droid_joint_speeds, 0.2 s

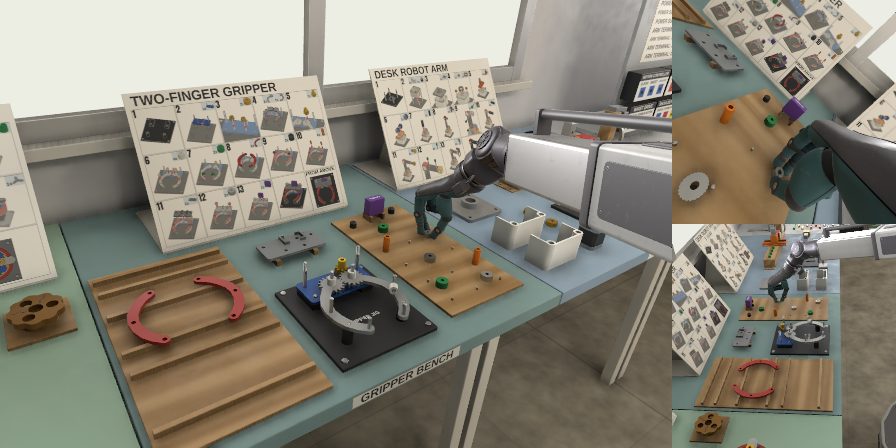R joints 24 76 204 30 -50 -52, 759 -228 16, 0 1 -100, 97 24 0, 9, tips 15 34 122, 24 60 122, 6 58 123, -9 31 78, -18 32 70. Torso joints 637. Base. Camera 83 401 510, 75 -45 -48, -49 -87 5

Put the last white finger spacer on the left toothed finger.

[0.00, 0.00, 0.000, 0.00, 0.00, 0.00, 1.00, 0.000, 0.052, -0.014, -0.005, 0.003, -0.001, 0.000, -0.022, -0.009, 0.000, -0.004, -0.011, 0.004, -0.001, -0.011, 0.000, 0.000, 0.000, 0.00]
